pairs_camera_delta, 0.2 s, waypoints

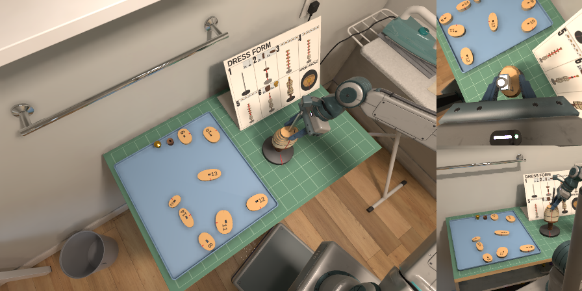R 239 -49 793, -49 40 77, -16 -91 37, 41. Camera 893, 1 -38 -92

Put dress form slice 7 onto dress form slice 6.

position x=+0 y=+0 z=+1 grip=+17
